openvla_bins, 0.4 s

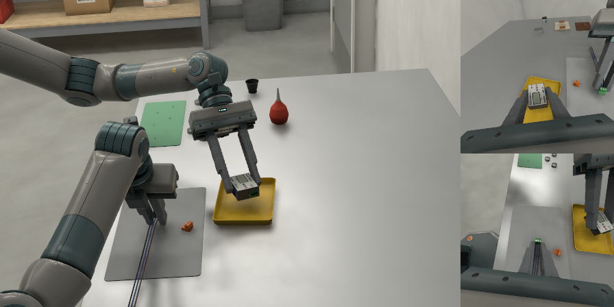R -141 121 1371, 12 52 85, 99 -1 -14, 14. L 24 58 1415, 28 89 -35, -95 20 -25, 47. Camera 767, -7 -88 -47

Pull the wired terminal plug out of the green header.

128 133 131 123 128 129 0 130 141 135 128 128 128 73
